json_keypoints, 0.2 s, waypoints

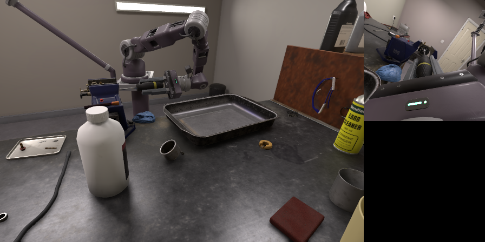R 288 65 1005, 35 -94 0, -69 -26 68, 35. Camera 1059 171 1256, -89 6 -46, 5 100 3
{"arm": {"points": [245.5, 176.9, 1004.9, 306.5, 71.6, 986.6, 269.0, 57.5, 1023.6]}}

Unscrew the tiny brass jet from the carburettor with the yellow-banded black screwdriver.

{"arm": {"points": [244.4, 177.1, 1005.9, 299.7, 70.0, 987.2, 275.2, 60.3, 1023.2]}}
